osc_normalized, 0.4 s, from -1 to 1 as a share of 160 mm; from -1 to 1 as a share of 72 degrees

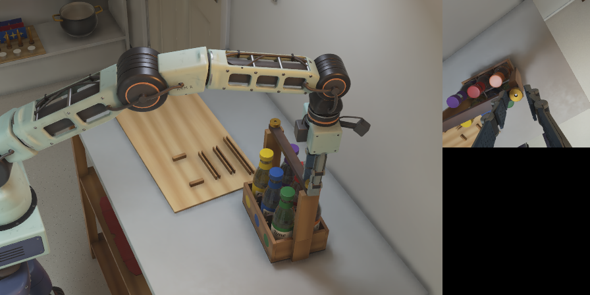R 660 -216 273, 0 1 -100, -31 -95 -1, 35. Base. Camera 35 -1055 1309, 32 66 -68, 91 -41 3

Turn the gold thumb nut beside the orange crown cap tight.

[0.000, 0.003, 0.000, -0.010, -0.011, 0.628, 0.49, 0.000, 0.000, 0.000]
